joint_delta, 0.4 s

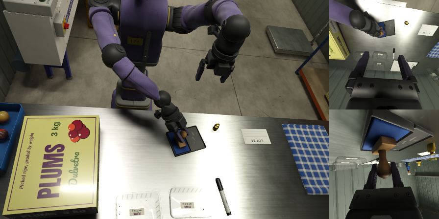R joints 95 -10 -120 61 -106 22 -138, 455 182 70, 45 57 -68, -78 62 0, 30. L joints 143 17 -139 39 141 -110 11, 410 196 368, 0 0 -100, 0 100 0, 68. Torso joints 410. Camera 876 -58 876, -55 17 -82, 5 98 18

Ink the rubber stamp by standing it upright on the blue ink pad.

R500500499501490497510532
